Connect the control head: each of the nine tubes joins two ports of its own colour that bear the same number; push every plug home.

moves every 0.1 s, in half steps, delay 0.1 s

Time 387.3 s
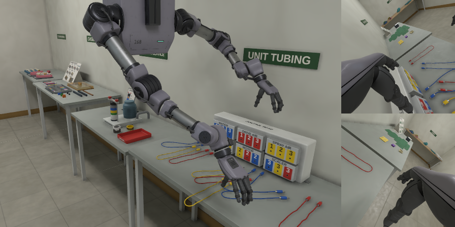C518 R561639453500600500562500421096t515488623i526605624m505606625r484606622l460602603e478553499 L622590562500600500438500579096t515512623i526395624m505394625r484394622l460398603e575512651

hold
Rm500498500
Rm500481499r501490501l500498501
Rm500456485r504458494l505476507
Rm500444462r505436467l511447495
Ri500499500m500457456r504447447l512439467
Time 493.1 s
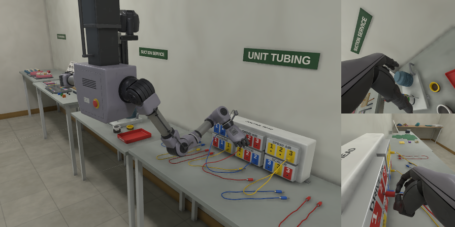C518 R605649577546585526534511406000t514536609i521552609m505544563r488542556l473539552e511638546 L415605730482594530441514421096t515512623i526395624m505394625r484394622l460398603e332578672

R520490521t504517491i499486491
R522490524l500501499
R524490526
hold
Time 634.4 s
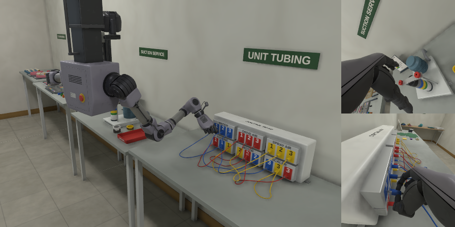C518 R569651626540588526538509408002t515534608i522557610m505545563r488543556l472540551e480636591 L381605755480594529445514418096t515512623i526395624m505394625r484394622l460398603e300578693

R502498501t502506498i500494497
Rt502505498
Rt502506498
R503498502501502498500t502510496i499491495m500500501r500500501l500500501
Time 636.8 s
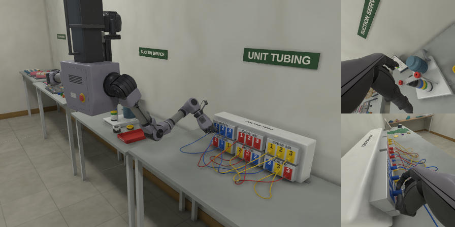C518 R571648628558576529524519405000t512537608i522560611m505544570r489540563l473538557e477637592 L381605756481594529445514418096t515512623i526395624m505394625r484394622l460398603e300578693

R437456468489484509500t503488500i501511499r500500501
R438458470486476514500i501507500
R440462472483472518500t499498500
R440466474482472519500i500500501
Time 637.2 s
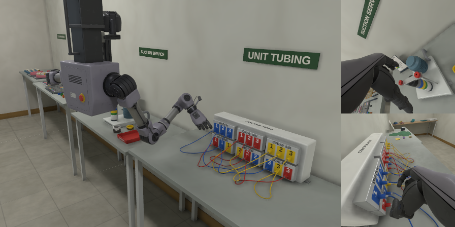C518 R558639622551581530532515406020t517522609i523571609m505543574r489540567l473538560e471640589 L381605755481594529445514418096t515512623i526395624m505394625r484394622l460398603e300578693

R443466477483472518500t499500500
R453472480484476516500
R464480485488482511500
R481488492493490507500
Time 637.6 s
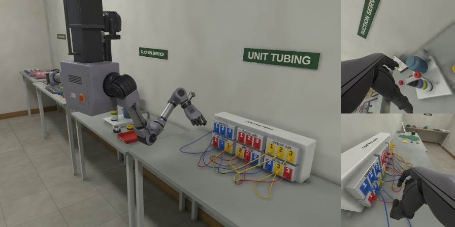C518 R546633617534589529548509413020t516522609i523571610m505543574r489540567l473538560e468642589 L381605755480594529445514418096t515512623i526395624m505394625r484394622l460398603e300578693

R492494497
R498498499
hold
hold
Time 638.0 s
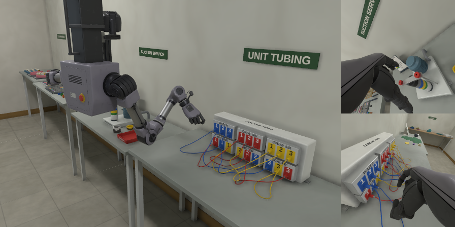C518 R543631615530591527552508415020t515522609i523571610m505543574r489540567l473538560e468641590 L381605755481594529445514418096t515512623i526395624m505394625r484394622l460398603e300578693

hold
hold
hold
hold
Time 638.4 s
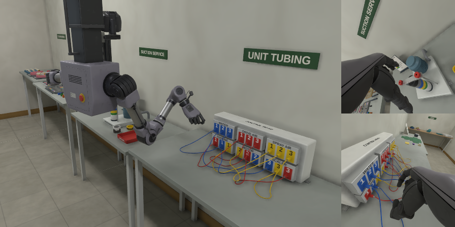C518 R543631615530591527552508415020t515522609i523571610m505543574r489540567l473538560e468641590 L381605755480594529445514418096t515512623i526395624m505394625r484394622l460398603e300578693

hold
hold
hold
hold
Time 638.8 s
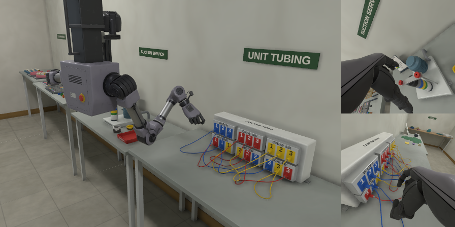C518 R543631615530591527552508415020t515522609i523571610m505543574r489540567l473538560e468641590 L381605755480594529445514418096t515512623i526395624m505394625r484394622l460398603e300578693

done
